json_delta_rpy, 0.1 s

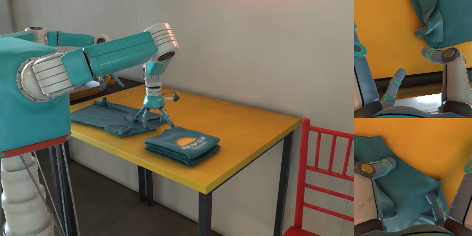R 493 -151 13, 0 1 -100, -99 -12 0, 71, tips 0 -42 123, 96 0 108, 0 42 123, -96 0 109. L 530 264 76, -10 -4 -99, -68 -73 10, 39, tips 0 26 123, 96 0 109, 0 -26 123, -95 0 109. Base. Camera -354 -1146 534, 65 67 -36, 71 -70 -1

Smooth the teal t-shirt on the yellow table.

{"right": {"grip": 0.57}, "left": {"position": {"x": -0.4, "y": -2.2, "z": -0.5}, "rotation": {"roll": -1.3, "pitch": 1.6, "yaw": -3.1}}}
